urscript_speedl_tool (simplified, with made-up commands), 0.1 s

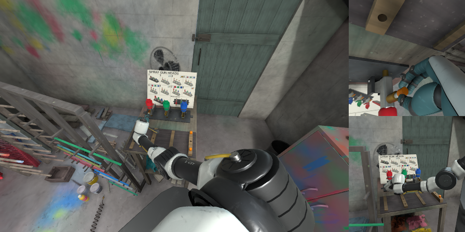R -205 648 640, 13 5 99, -50 86 2, 6, tips 15 38 124, 24 60 125, 6 58 124, -10 43 56, -22 42 51. Base. Head -40 45. Camera 1538, 0 71 70, 100 0 0

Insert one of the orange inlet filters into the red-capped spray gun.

speedl(in_tool([-0.001, -0.001, 0.023, 0.00, 0.00, 0.00]), a=5)
rq_move(255)
set_thumb([0.000, 0.000, 0.000])
set_index([0.000, 0.000, 0.000])
set_middle([0.000, 0.000, 0.000])
set_ring([0.000, 0.000, 0.000])
set_little([0.000, 0.000, 0.000])
set_base([0.000, 0.000, 0.00])
set_head([0.00, 0.00])
